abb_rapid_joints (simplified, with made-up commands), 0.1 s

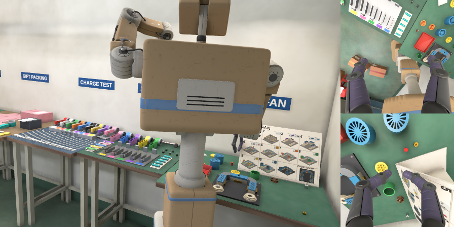R joints 21 2 19 86 -20 -107 52, 404 -370 121, -1 -1 -100, 62 -78 0, 23, tips 0 -20 146, 0 20 146. L joints 132 5 -112 85 -77 42 -104, 393 117 458, 0 0 -100, 0 -100 0, 126, tips 0 75 146, 0 -74 147. Torso joints 661. Base. Camera -856 207 558, 98 -12 -18, -11 -99 7
T_ROB_R: MoveAbsJ [20.6,2.1,19.4,85.6,-20.3,-106.7,51.9], v10, fine, tool0;
T_ROB_R: g_MoveTo 23.5;
T_ROB_R: Set_thumb [0.0,-20.2,146.0];
T_ROB_R: Set_index [0.0,19.9,146.4];
T_ROB_L: MoveAbsJ [131.6,5.4,-112.1,85.1,-77.0,42.4,-103.7], v10, fine, tool0;
T_ROB_L: g_MoveTo 126.1;
T_ROB_L: Set_thumb [0.0,74.6,146.0];
T_ROB_L: Set_index [0.0,-74.1,146.5];
Set_torso [661.1];
Set_base [0.0,0.0,0.0];

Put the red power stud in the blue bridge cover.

T_ROB_R: MoveAbsJ [26.4,5.0,13.2,69.6,-19.1,-96.9,53.9], v800, fine, tool0;
T_ROB_R: Set_thumb [0.0,-19.9,145.6];
T_ROB_R: Set_index [0.0,20.2,146.5];
T_ROB_L: MoveAbsJ [131.6,5.5,-112.1,85.1,-77.0,42.4,-103.6], v10, fine, tool0;
Set_base [0.0,-0.3,0.0];
